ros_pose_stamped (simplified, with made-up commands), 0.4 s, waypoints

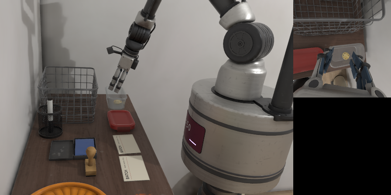R 353 -422 114, 27 -23 -93, -34 -93 14, 62. Camera 525 728 509, -25 -90 -36, -97 23 10
pose: {position: {x: 0.3530, y: -0.4223, z: 0.1137}, orientation: {x: 0.971, y: -0.158, z: 0.154, w: 0.096}}
gripper: {position: 0.0624}

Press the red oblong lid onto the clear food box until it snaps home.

pose: {position: {x: 0.3534, y: -0.3890, z: 0.1090}, orientation: {x: 0.928, y: -0.323, z: 0.157, w: 0.097}}
gripper: {position: 0.1164}
